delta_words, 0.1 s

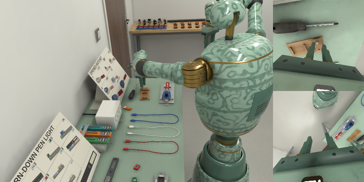R 403 555 1401, 0 100 0, -80 0 -60, 46. L -21 829 1447, 0 100 0, 48 0 88, 24. Base. Camera 875, -4 52 85, 100 8 0

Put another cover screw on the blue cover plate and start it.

R right 0 tipaway 0 L left 2 down 8 near 2 close 7 B500500500
